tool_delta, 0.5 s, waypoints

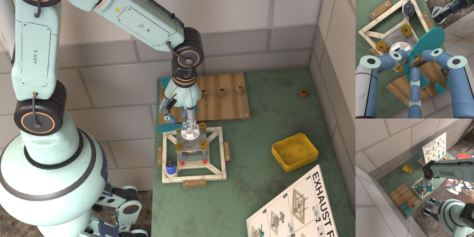R -82 867 722, -16 99 -2, -49 -6 87, 28, tips 0 -22 147, 19 11 146, -19 12 147. Base. Camera 1035, -8 77 64, 99 10 0

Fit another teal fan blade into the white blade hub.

R487572472492497541499t500500499i500500500m500500498 B500500500
